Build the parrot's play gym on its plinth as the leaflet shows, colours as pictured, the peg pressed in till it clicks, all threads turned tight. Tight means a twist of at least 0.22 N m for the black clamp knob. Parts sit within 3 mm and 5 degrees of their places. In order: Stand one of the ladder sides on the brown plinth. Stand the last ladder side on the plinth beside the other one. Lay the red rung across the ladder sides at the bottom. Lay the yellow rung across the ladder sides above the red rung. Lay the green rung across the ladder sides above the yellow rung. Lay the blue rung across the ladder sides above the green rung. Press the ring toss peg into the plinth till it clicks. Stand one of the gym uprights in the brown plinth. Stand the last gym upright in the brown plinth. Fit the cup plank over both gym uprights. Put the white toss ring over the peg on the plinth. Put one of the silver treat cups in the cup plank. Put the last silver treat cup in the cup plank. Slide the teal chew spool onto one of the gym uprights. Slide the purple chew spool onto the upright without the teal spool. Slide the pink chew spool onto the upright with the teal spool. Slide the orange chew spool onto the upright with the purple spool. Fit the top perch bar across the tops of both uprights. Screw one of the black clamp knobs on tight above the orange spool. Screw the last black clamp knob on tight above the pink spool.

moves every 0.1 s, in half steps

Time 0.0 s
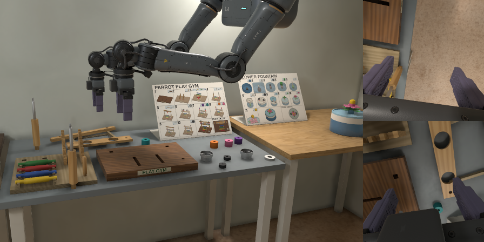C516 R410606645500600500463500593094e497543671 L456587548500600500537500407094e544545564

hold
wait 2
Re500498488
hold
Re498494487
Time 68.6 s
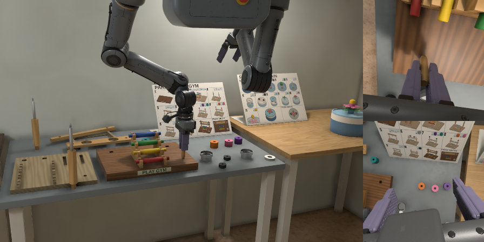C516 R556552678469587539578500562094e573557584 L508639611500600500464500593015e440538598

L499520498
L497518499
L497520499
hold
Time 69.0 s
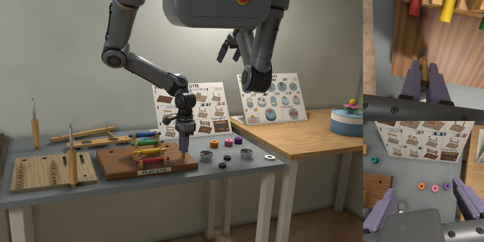C516 R556552678469587539578500562094e573557584 L508641611500600500464500593015e441539597

L499514498
hold
hold
L499514498500498500513
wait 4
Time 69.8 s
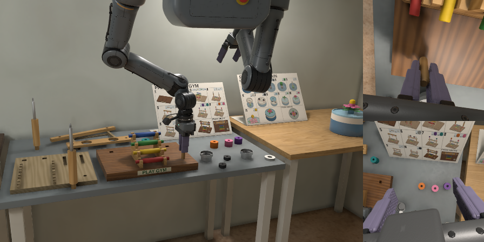C516 R556552678469587539578500562094e573557584 L508641611500600500463500593016e441539597

hold
L499486503
L498468501
L492450498500500500518
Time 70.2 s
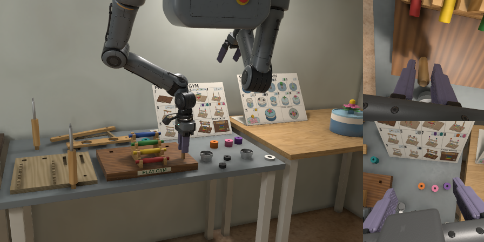C516 R556552678469587539578500562094e573557584 L508640611500600500463500593028e440538597

L478436493e463480505
L452438486e444474498
L423456476500500500500e419470479
L404470470e407464463
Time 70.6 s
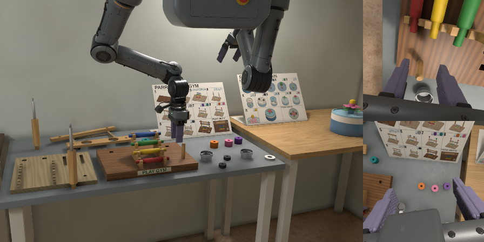C516 R556552678469587539578500562094e573557584 L500628609500600500463500593046e427533595

L397474467e406460454
L400474467e410456449
L400474467e412450442
L400474467e418444436
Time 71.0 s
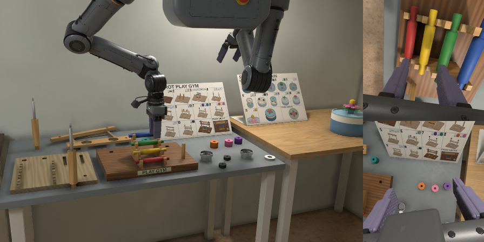C516 R556552678469587539578500562094e573557584 L478622601500600500463500593046e407523584

L400476467
L400476467
L401474469
L401474469
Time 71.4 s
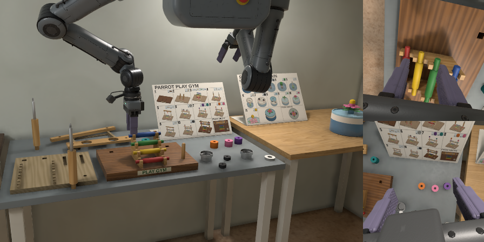C516 R556552678469587539578500562094e573557584 L453615593500600500463500593046e391510567

L401474469
L401474469
L401472469
L400474467
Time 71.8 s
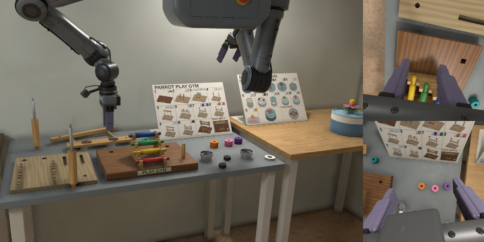C516 R556552678469587539578500562094e573557584 L431609587500600500463500593046e384495547

L402474466
L404478462
L406488454
L416502440
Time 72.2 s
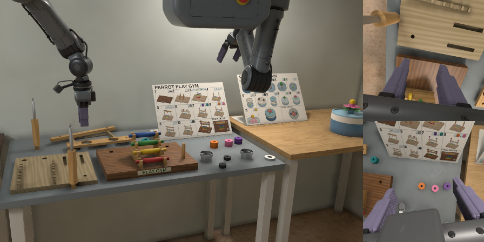C516 R556552678469587539578500562094e573557584 L412605579500600500463500593046e384482531

L430520426
L442532418
L449538414
L450540413
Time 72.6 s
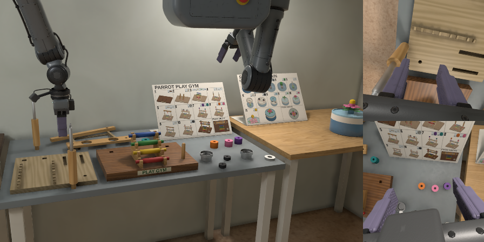C516 R556552678469587539578500562094e573557584 L396611561500600500463500593046e386476523

L450540413
L456534426
L468524444
L484514468
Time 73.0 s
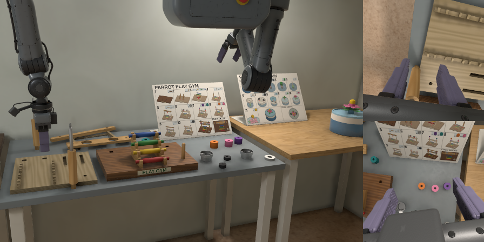C516 R556552678469587539578500562094e573557584 L386618544500600500463500593046e386476522

L494506487
hold
hold
L516492506
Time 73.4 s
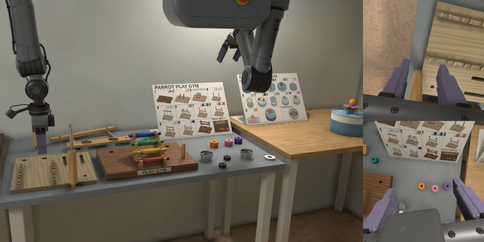C516 R556552678469587539578500562094e573557584 L386619543500600500463500593046e386477522

L533484514
L556476523
L572472530
L568480527
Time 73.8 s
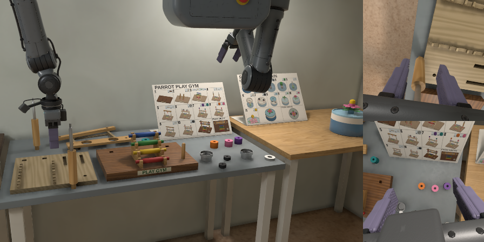C516 R556552678469587539578500562094e573557584 L397614547500600500463500593046e386474521

L557490522
L547496517
L536498515
L520500509
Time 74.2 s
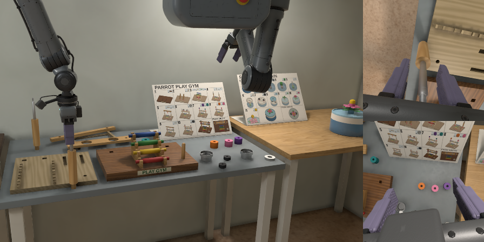C516 R556552678469587539578500562094e573557584 L408613551500600500463500593046e386476522

L507500503500500500500
hold
L500500500500500500460
L500502500500500500460
L500502500500500500460
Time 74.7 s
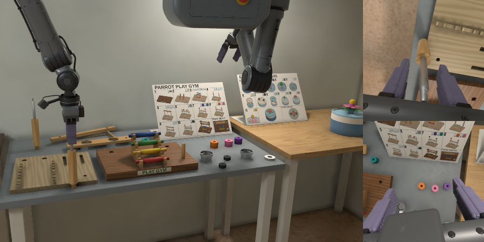C516 R556552678469587539578500562094e573557584 L408613552500600500463500593046e386476522

hold
hold
L498498501500500500465
hold
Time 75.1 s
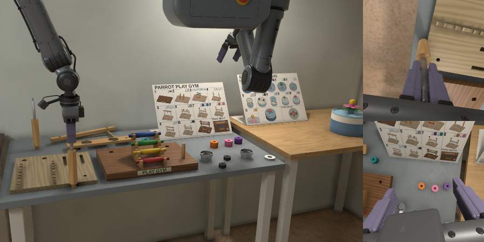C516 R556552678469587539578500562094e573557584 L408613552500600500463500593013e386476522

L500500500
hold
hold
L500480500
L502460506
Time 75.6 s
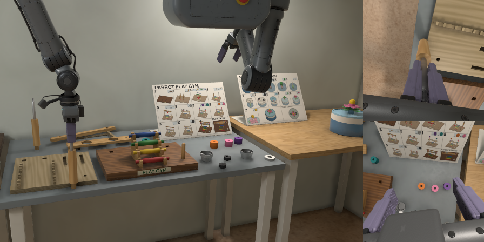C516 R556552678469587539578500562094e573557584 L409611552500600500463500593011e386475521

L508458538500496500500
L521468572500490500500
L529476596500488500500
L530482605500488500500
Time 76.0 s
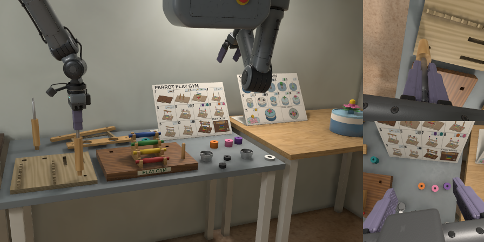C516 R556552678469587539578500562094e573557584 L412604565499600500458500591011e385476524

L528484606500488500500
L528486606500486500500
L530490605502486499500
L531494606502488499500
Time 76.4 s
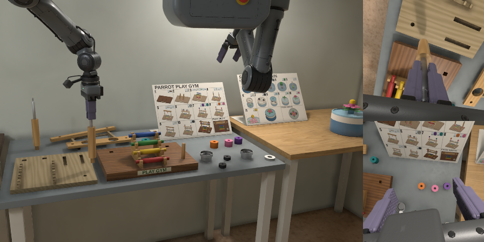C516 R556552678469587539578500562094e573557584 L419601588500600500449500586011e383488539

L531496606500488500500e505546595
L529498607500486500500e511540601
L529498607500486500500
L529500600500488500500
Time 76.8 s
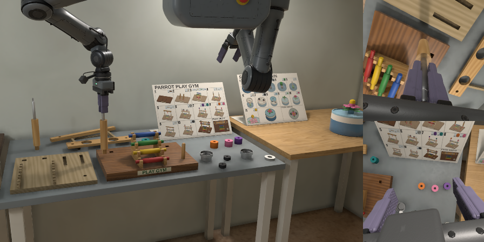C516 R556552678469587539578500562094e573557584 L425601612500600499440501580011e385497560

L521506577503492501500
L512512547501494502500
L506508520
hold
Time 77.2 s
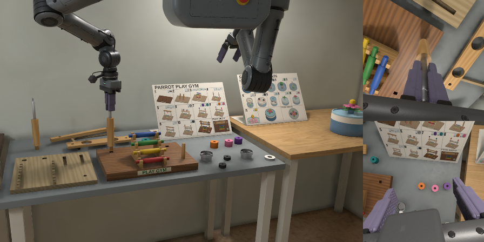C516 R556552678469587539578500562094e573557584 L429602624499600500436500577011e389502571

hold
hold
L501504502
L502510503
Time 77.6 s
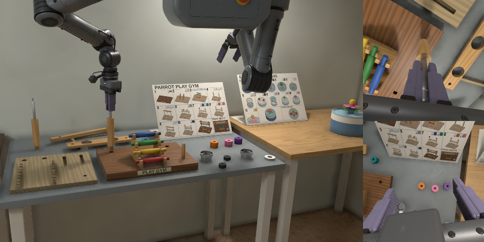C516 R556552678469587539578500562094e573557584 L429603624499600500436500577011e389502571

L503516501
L502516499
L500510500
hold
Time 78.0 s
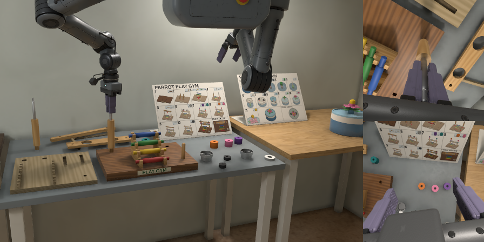C516 R555552678469587539578500562094e573557584 L429605624499600499437500577011e390503572

L502508499502500499500
hold
hold
L502508499502494499500
L502508499502490499500
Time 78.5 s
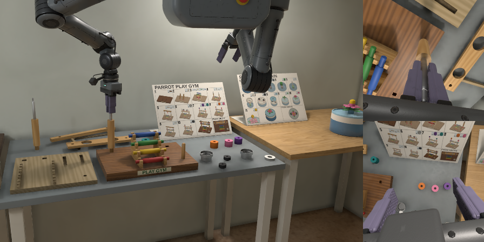C516 R555552678469587539578500562094e573557584 L429605624499600499436500576011e390503572

L502508499502484499500
L502508499502482499500
L501508497500492500500
L501508497500502500500
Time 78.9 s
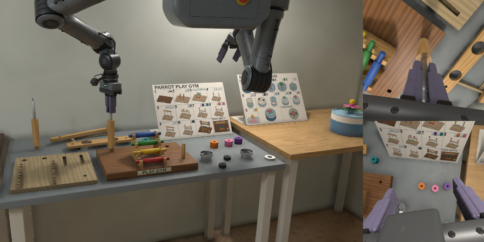C516 R556552678469587539578500562094e573557584 L429605625500600500429500571011e390504571

L501508497500510500500
L501508497500516500500
L501506497500518500500
L501504497500518500500
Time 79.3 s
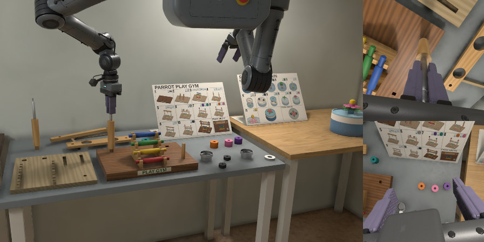C516 R556552678469587539578500562094e573557584 L429606624500600500437500578011e390504571

L500498500500518500500
L500498500498516501500
L500500500498504501500
L500500500500492500500
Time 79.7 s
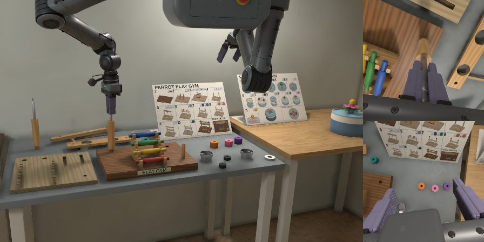C516 R556552678469587539578500562094e573557584 L429606624500600500444500583011e390504572

L500500500500486500500
L500498500500486500500
L500498500500492500500
hold
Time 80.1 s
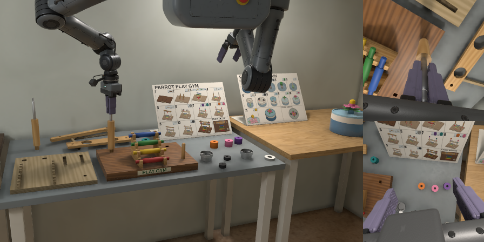C516 R556552678469587539578500562094e573557584 L429606624500600500437500578011e390504571

hold
L500508500
L500518500e502500506
L500522500
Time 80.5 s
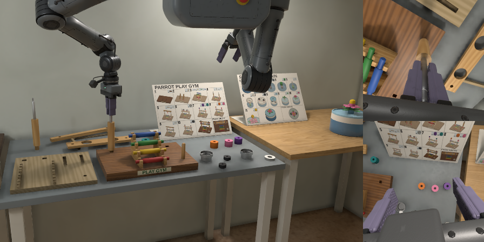C516 R556552678469587539578500562094e573557584 L429608624500600500437500578011e390504572

L500520500
hold
hold
L500504500500498500519
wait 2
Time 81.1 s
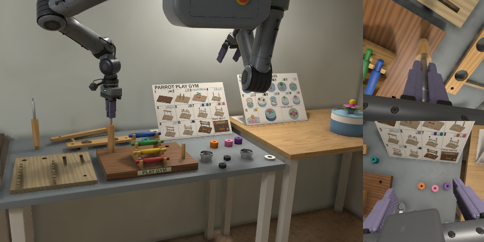C516 R556552678469587539578500562094e573557584 L429610624500600500437500578011e391505573

hold
hold
hold
hold
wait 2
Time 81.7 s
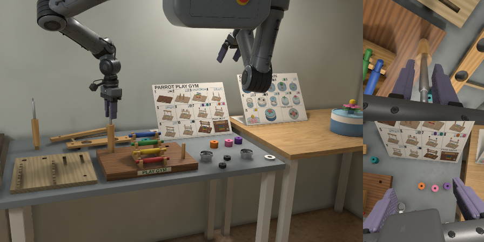C516 R556552678469587539578500562094e573557584 L429611624500600500437500577030e391505573

hold
L498500497
L488498489
L474496479
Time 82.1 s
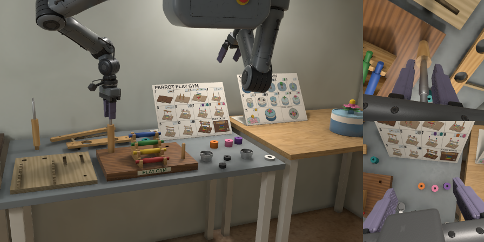C516 R556552678469587539578500562094e573557584 L428610623500600500437500577030e390505571

L456496469500498500500
L442496462500492500500
L427498461500482500500
L420498466500474500500
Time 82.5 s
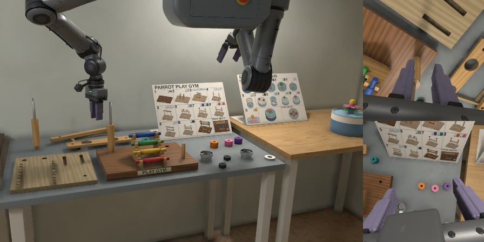C516 R556552678469587539578500562094e573557584 L416610616500600500431500573030e386500561

L435498473500476500500
L456500481500484500500
L477502491500492500500
hold
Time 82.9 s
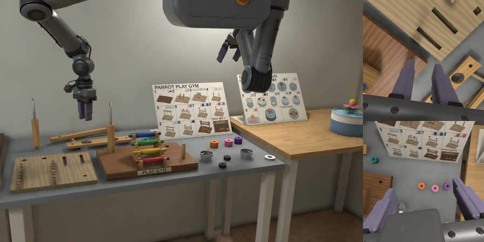C516 R556552678469587539578500562094e573557584 L405610611500600499422500563030e385497555

hold
hold
B504501498
B517502492
B532504486
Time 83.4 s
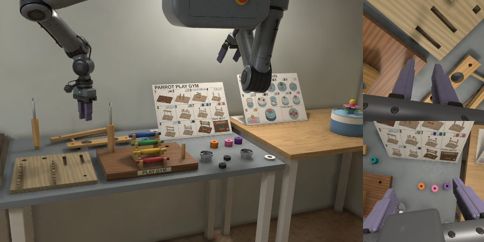C516 R556552679469587539579500562094e572557586 L405610612500600499423500563030e384497559

B542505481
B543505481
B535504484
B519503491
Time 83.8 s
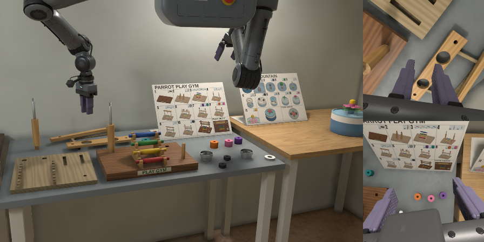C516 R555552695472586542582500557094e566557600 L400609639500600500427500568030e376497583

hold
hold
hold
hold
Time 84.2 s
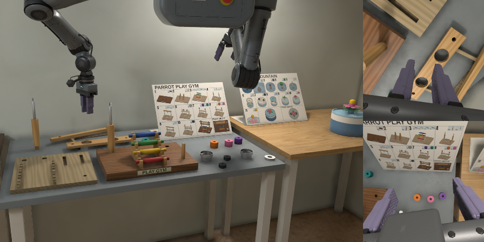C516 R555552695472587541583500556094e565557601 L400610639500600499427500568030e376497585

hold
L497500499500500500516
L481502496500496500500
L459506488500490500500
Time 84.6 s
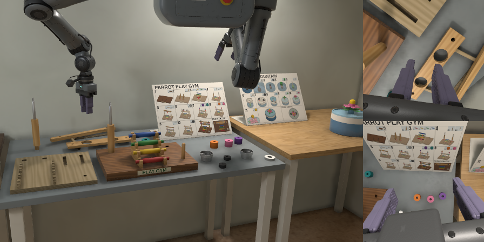C516 R555552696472587541583500556094e565557601 L398610639500600499426500567030e376497584

L432510480500482500500
L410514475500476500500
L399514473500474500500
L399514473500474500500
